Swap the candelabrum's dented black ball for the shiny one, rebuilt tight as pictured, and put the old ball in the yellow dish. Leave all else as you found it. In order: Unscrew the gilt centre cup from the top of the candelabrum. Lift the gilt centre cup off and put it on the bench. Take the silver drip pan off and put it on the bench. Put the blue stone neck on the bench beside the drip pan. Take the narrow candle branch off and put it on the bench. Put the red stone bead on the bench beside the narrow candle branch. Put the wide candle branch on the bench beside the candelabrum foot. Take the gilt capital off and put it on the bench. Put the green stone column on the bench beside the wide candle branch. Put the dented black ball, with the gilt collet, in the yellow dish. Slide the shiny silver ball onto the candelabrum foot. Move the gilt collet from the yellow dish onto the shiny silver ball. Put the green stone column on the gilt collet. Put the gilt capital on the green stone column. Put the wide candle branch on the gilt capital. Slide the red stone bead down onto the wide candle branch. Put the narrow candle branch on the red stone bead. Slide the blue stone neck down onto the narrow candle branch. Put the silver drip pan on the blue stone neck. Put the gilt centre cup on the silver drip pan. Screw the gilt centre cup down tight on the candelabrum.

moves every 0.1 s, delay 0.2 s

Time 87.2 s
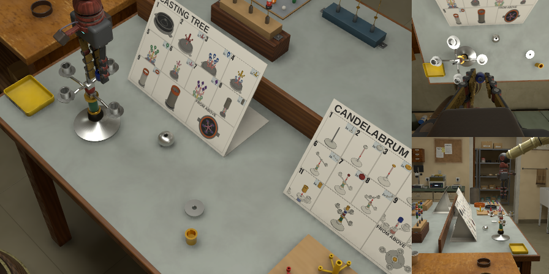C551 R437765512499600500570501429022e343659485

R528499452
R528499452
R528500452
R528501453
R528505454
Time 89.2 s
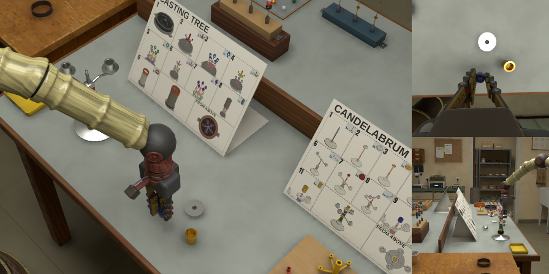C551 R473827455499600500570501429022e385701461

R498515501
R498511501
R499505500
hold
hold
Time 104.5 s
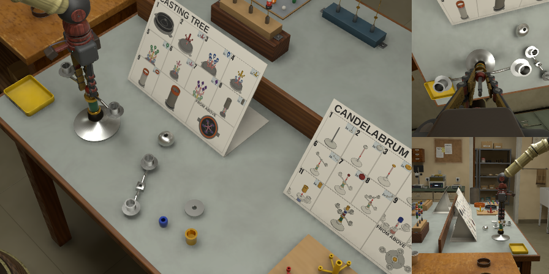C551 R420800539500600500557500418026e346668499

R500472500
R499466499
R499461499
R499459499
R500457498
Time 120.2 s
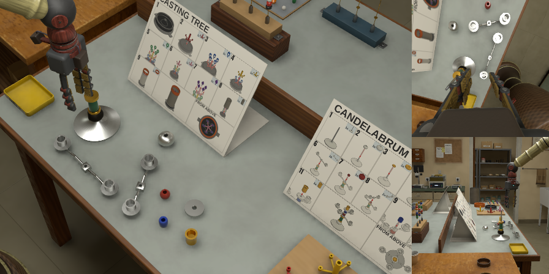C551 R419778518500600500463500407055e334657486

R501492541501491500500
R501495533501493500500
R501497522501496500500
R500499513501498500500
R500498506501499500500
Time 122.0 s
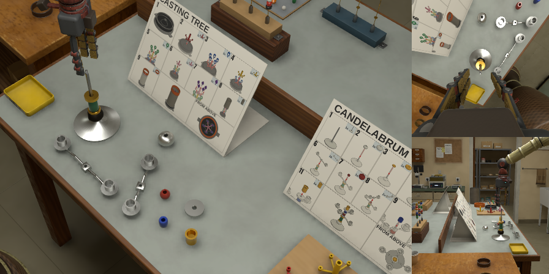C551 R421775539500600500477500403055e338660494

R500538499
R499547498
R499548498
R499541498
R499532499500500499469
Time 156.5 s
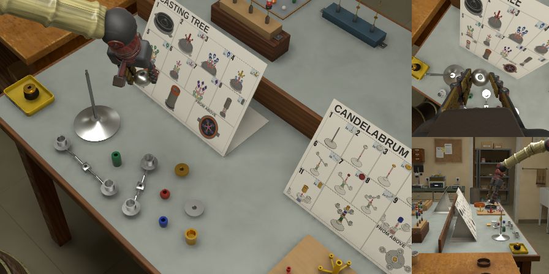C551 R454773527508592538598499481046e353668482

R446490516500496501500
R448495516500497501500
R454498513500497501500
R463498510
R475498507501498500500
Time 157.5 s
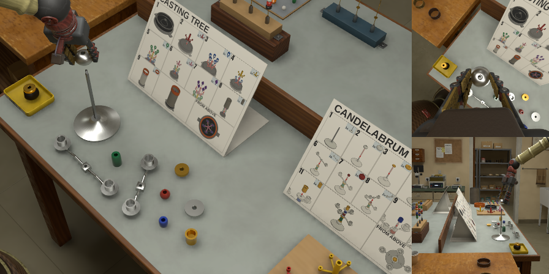C551 R420769537505592539599500488046e329657482

R498497499500500500500
hold
hold
hold
hold
hold
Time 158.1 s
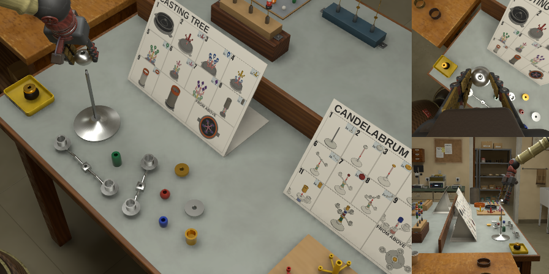C551 R420769537505592539599500488046e329657482

hold
R498504500
R498510500
R498516500
R498517500
R498517499
R498514499
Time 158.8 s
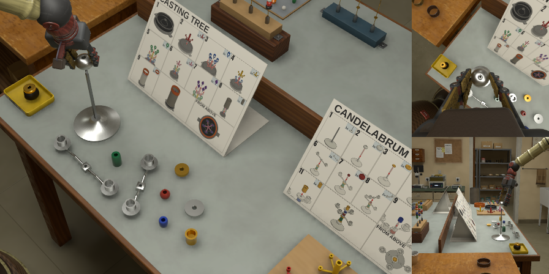C551 R420776538505592539599500488046e331658483

R499510499
R499508499
R499504499
hold
hold
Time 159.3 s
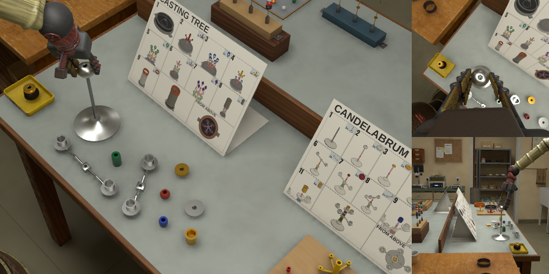C551 R420782538505592539599500488046e333660483

hold
R499504499
R499512499
R499524498
R499532498
R499538498
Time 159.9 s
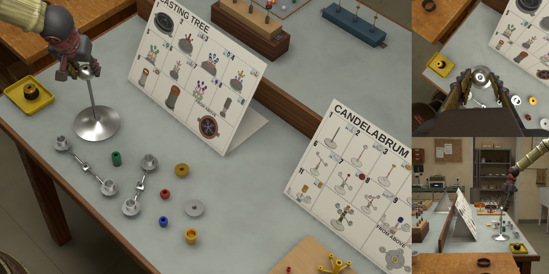C551 R420786538505592539599500488046e336662484

R498540498
R498539498
R498540497
R499539497
R498539497
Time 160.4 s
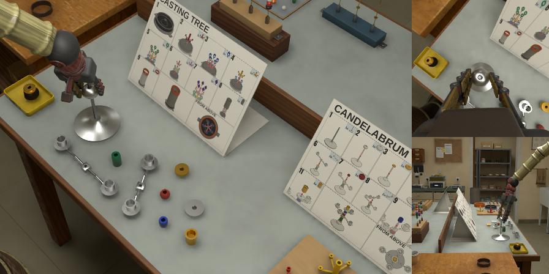C551 R420806538505592539599500488046e345671487

R498534497
R498527497
R498518497
R498511497499500500500
R498505497
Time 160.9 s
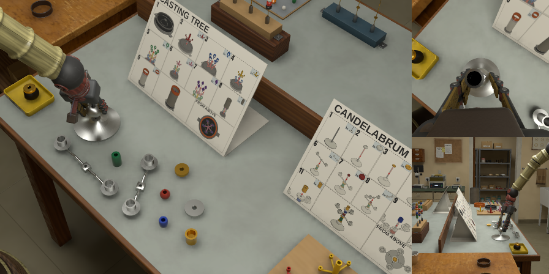C551 R420824538505592540599500488046e353681489

hold
hold
hold
R498499497499500500516
hold
hold
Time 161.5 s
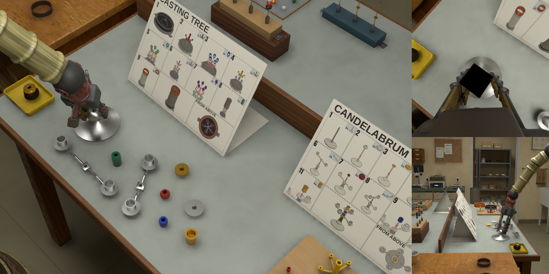C551 R420826538505592539599500488046e353682490

hold
hold
R499499498
hold
hold
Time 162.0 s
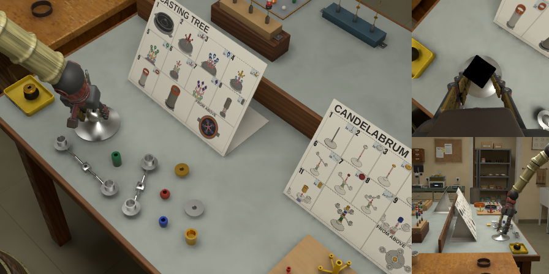C551 R420826537505592539599500488061e353681489

hold
hold
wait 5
R499494494
R498489487
R496481475
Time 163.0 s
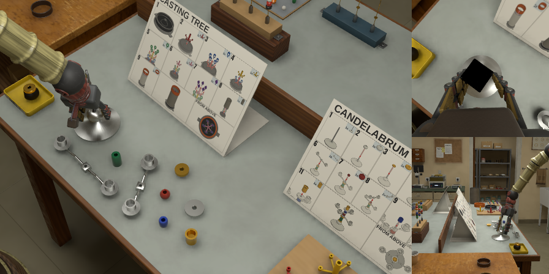C551 R420826537505592538599500488062e353681489

R493475468
R486476471500499500500
R477483480500497500500
R464492496500493501500
R453497510500491501492
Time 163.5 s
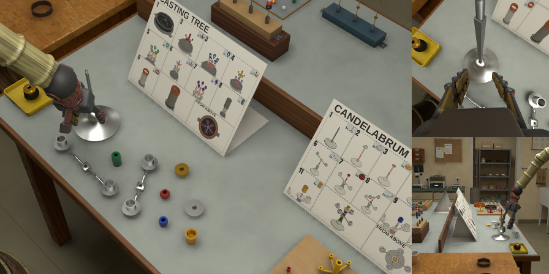C551 R416817525505592539599499489062e345673482

R447499523499489500500
R447500530499489500500
R452499536500488500500
R455500539501488501500
R460500542501489501500
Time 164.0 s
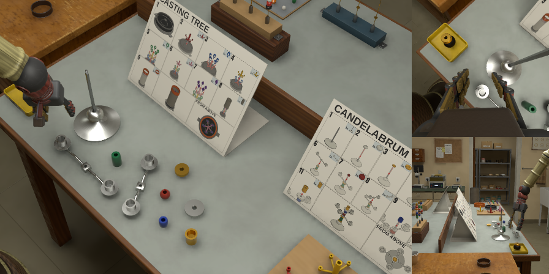C551 R392816533499592538600499506054e332669486

R463500543501490501500
R469500540501491501500
R475500533501492501500
R484499523501495501500
R491499514501497501500
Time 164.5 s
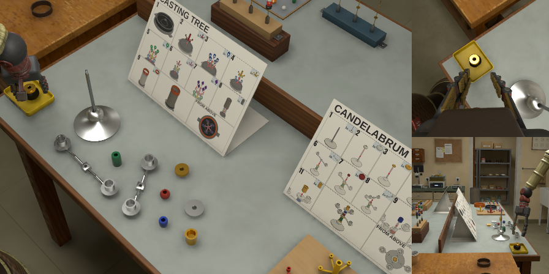C551 R373817554492592537597499524054e327669494

R496498506
hold
hold
hold
hold
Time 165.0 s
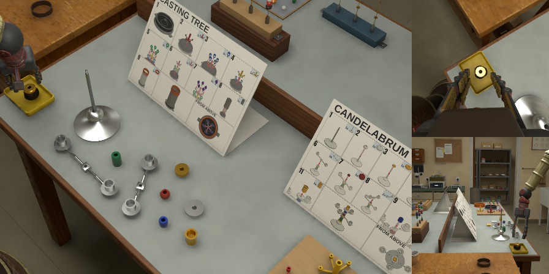C551 R369817560489592537596500527054e327670496

hold
R501499498
hold
hold
hold
hold
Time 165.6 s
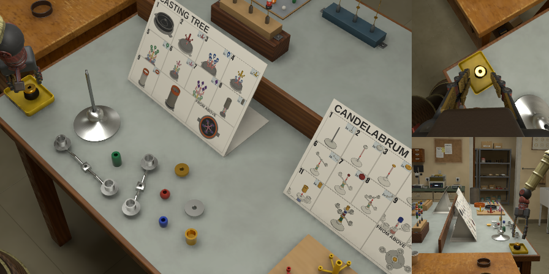C551 R370817560489592537596500527054e327670496

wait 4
R499503501
R498509503
R497517505
R498520507500500500467
R498517506
R498509504
R499503500
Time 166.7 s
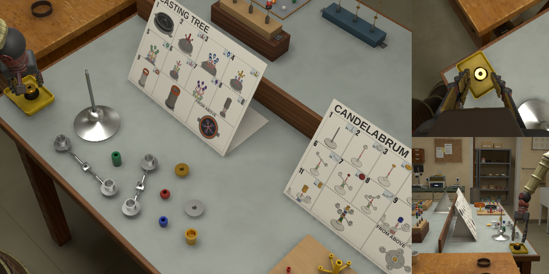C551 R369825563489592537596501528054e331675501

Re505498504
Re505497504
hold
hold
hold
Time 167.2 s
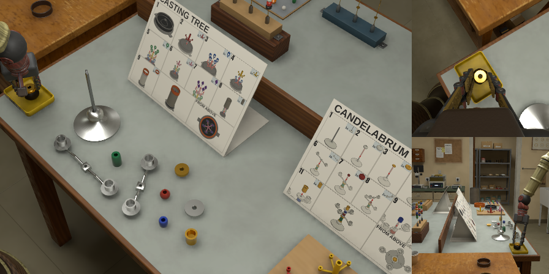C551 R369827563489592537596500527035e332676502

R499493499
R499485499
R500472499500502499500
R500461499500503500500
R501451499501504500500
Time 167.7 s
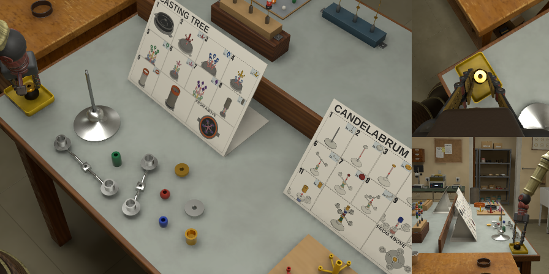C551 R369823563489592537596500527034e329672500

R501446499500505501500
R504444497500506501500
R509445495500506501500
R516448491500507501500
R522450488500508500500
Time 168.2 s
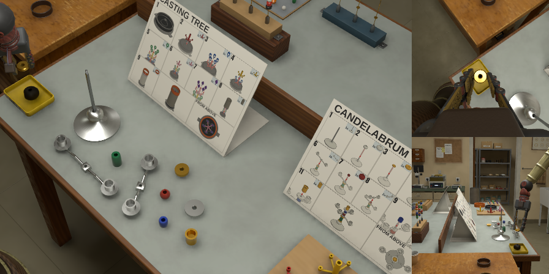C551 R370798563494592539598499518034e316658490

R529456484500508500500
R535463481500508500500
R542472478500507500500
R546480476500507500500
R548488474499507500500
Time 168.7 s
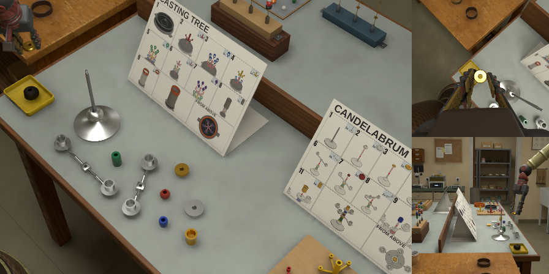C551 R383776556499592539600500504034e313653483

R548492473499507500500
R547496473500506500500
R544498475500506499500
R538499478500505499500
R530499483500504499500
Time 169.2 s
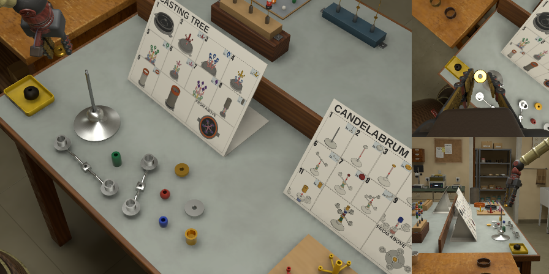C551 R408772543502592539600501493034e325655483

R520499488500503499500
R512498493
R504498497499501499500
hold
R499499500
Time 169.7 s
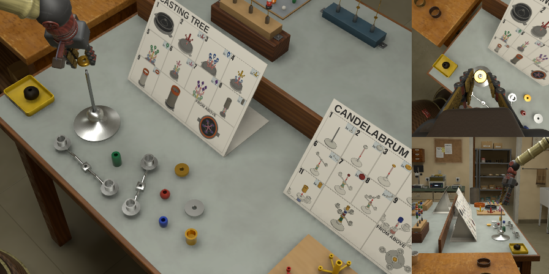C551 R421772537505592539599500488034e330657482

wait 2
R499498499
hold
R498498500
R498498500
hold
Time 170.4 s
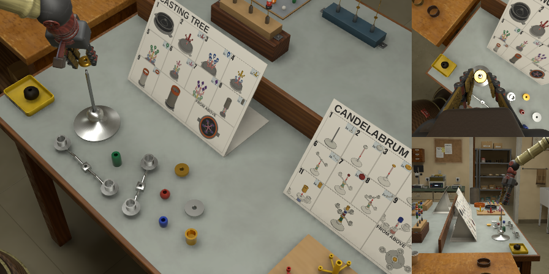C551 R421772537505592538599500488034e330657482

hold
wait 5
R498504500
R497510500
R497516500
R498516499
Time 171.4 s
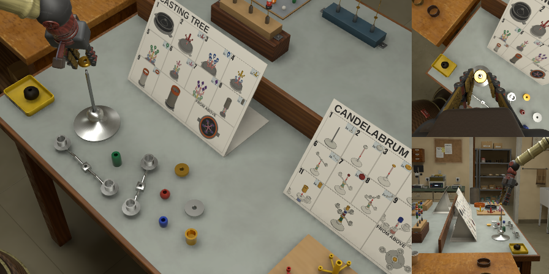C551 R420774537505592538599500488034e331657482

R498516499
R499513499
R499511499
R499508499
R499504499
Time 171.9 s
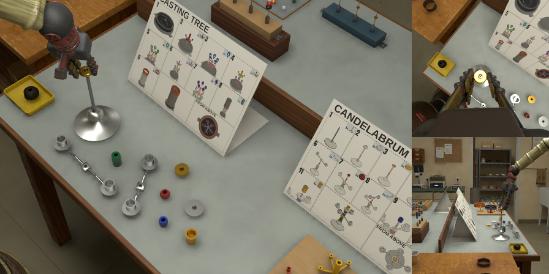C551 R420782537505592538599500488034e334660483

hold
hold
R499500501
R499498501
R499500501
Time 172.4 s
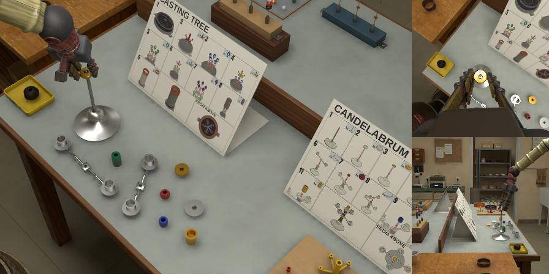C551 R420783537505592539599500488034e334660483

R499501500
R498501500
hold
R499498499
hold
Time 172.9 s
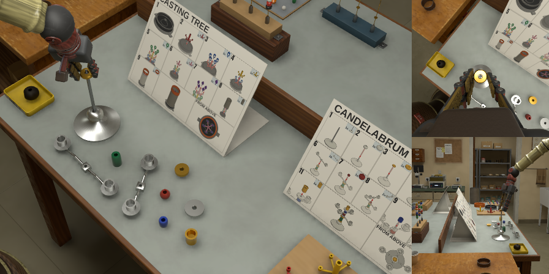C551 R420784537505592538599500488034e335661484

R499499499
R499505499
R499512500
R499524499
R499533499
R499539499
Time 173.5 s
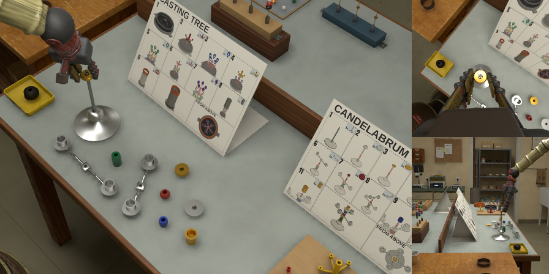C551 R420788537505592538599500488034e337663485

R499540499
R498540499
R498538498
R499533499
R499527498
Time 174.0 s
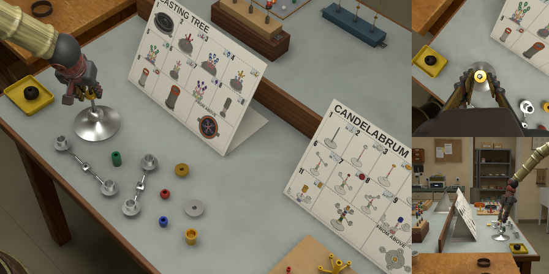C551 R420809537504592539599500488034e347672488

R499518498
R498511498
R498504498
hold
hold
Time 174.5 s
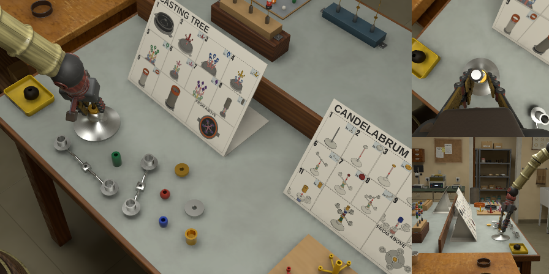C551 R420820538505592539599500488034e351678489

R499499499500500500516
hold
hold
hold
hold
hold
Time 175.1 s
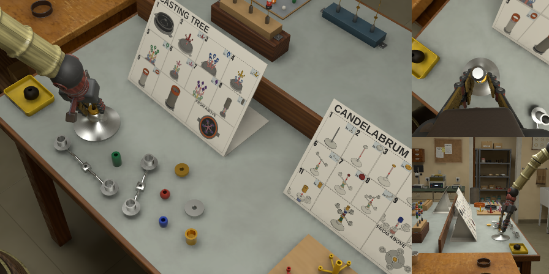C551 R420820538505592539599500488034e351678489

hold
hold
hold
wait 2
R498495495
R497490489
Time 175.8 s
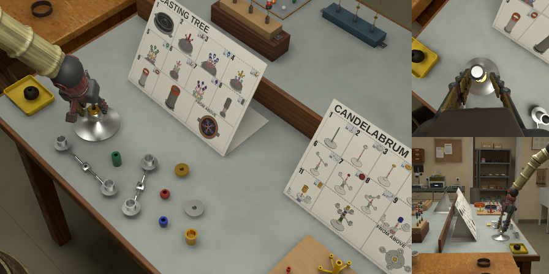C551 R420820537505592539599500488050e351678489

R496483479
R496479471499500500494
R502479464497500501500
R510484462494500501500
R522496463489500502500
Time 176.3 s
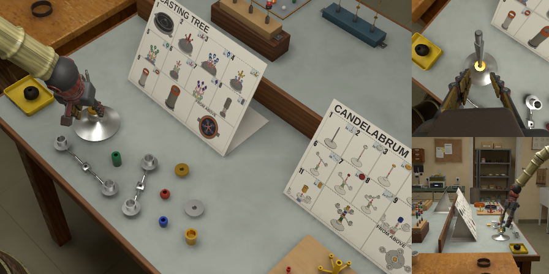C551 R419813526505593538599499488050e347672483

R532507465484500502500
R536514466482500503500
R534515469482500502500
R523516477484501501500
R512516486487501501500
